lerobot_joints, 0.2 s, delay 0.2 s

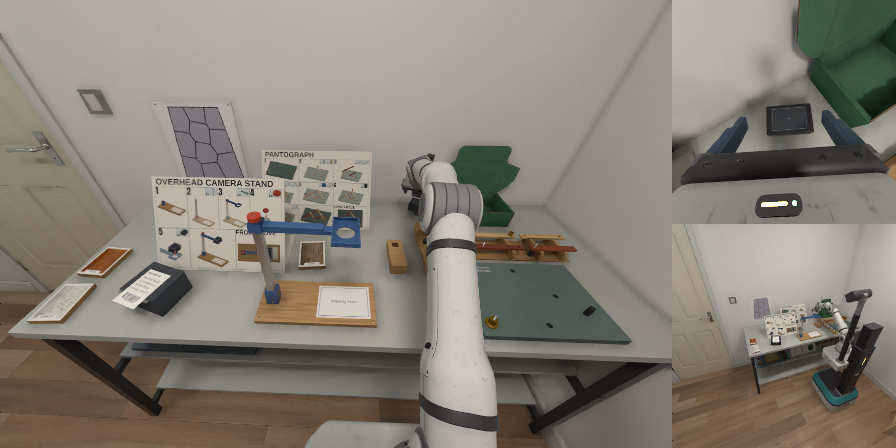R joints 7 54 56 -24 34 36, 889 -154 107, 58 -30 -76, -46 -89 0, 107. Torso joints 367. Base. Head 2 38. Camera 10 153 632, 79 3 -62, 4 -100 0
{"j1.pos": 7.1, "j2.pos": 53.5, "j3.pos": 55.9, "j4.pos": -23.8, "j5.pos": 34.2, "j6.pos": 36.0, "grip.pos": 97, "t1.pos": 367.4, "forward.pos": 0.0, "left.pos": 0.0, "turn_left.pos": 0.0, "pan.pos": 2.0, "tilt.pos": 38.0}

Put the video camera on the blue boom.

{"j1.pos": 7.6, "j2.pos": 55.3, "j3.pos": 56.0, "j4.pos": -24.4, "j5.pos": 32.4, "j6.pos": 36.5, "grip.pos": 97, "t1.pos": 367.4, "forward.pos": 0.0, "left.pos": 0.0, "turn_left.pos": 0.0, "pan.pos": 2.1, "tilt.pos": 38.0}
